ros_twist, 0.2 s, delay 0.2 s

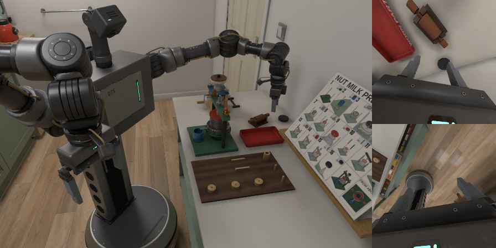R 423 -386 344, 0 0 -100, 0 -100 0, 110. L 601 568 106, 8 1 -100, -10 100 0, 67. Base. Camera 810 -619 768, -44 70 -56, 85 53 -2

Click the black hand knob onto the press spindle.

right_twist: {linear: {x: 0.000, y: 0.000, z: 0.000}, angular: {x: 0.00, y: 0.00, z: 0.00}}
right_gripper: {position: 0.110}
left_twist: {linear: {x: 0.073, y: 0.096, z: -0.074}, angular: {x: 0.27, y: -0.63, z: 0.30}}
left_gripper: {position: 0.071}
cmd_vel: {linear: {x: 0.000, y: 0.000}, angular: {z: 0.00}}
